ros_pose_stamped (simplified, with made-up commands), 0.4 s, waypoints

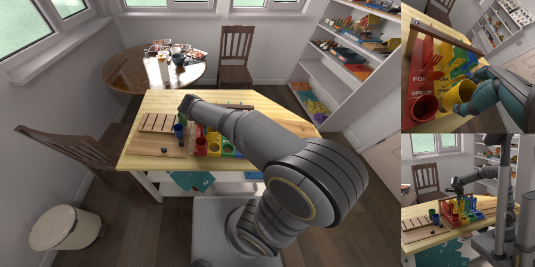R 408 114 179, 0 1 -100, 63 -78 0, 47, tips 12 9 104, 18 69 105, 4 70 105. Base. Head 0 52. Camera 15 159 644, 62 0 -78, 0 -100 0
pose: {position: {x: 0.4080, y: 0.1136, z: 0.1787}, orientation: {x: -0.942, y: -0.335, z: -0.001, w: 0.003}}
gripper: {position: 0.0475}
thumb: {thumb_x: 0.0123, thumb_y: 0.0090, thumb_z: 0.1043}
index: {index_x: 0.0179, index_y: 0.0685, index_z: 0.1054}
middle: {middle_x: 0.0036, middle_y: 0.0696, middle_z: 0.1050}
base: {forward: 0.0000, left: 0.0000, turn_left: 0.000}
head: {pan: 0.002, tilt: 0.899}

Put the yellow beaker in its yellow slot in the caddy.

pose: {position: {x: 0.4048, y: 0.0919, z: 0.1377}, orientation: {x: -0.952, y: -0.305, z: 0.001, w: -0.001}}
gripper: {position: 0.0330}
thumb: {thumb_x: 0.0129, thumb_y: 0.0209, thumb_z: 0.1033}
index: {index_x: 0.0175, index_y: 0.0608, index_z: 0.1049}
middle: {middle_x: 0.0037, middle_y: 0.0656, middle_z: 0.1044}
